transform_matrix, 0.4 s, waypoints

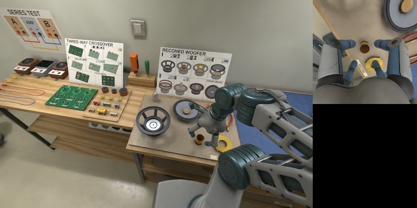R 364 23 105, 8 6 -100, 36 -93 -3, 74, tips 0 -47 157, 47 0 157, 0 46 157, -47 0 157. Base. Camera 17 177 655, 66 12 -75, 18 -98 0
matrix: 0.929 0.362 0.076 0.364 0.358 -0.932 0.063 0.023 0.094 -0.031 -0.995 0.105; gripper: 0.074; thumb: 0.000 -0.047 0.157; index: 0.047 0.000 0.157; middle: 0.000 0.046 0.157; ring: -0.047 0.000 0.157
base: 0.000 0.000 0.000

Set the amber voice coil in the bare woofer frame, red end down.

matrix: 0.933 0.359 -0.002 0.362 0.359 -0.933 -0.002 0.024 -0.003 0.001 -1.000 0.088; gripper: 0.075; index: 0.048 0.000 0.157; middle: 0.000 0.047 0.157; ring: -0.048 0.000 0.157
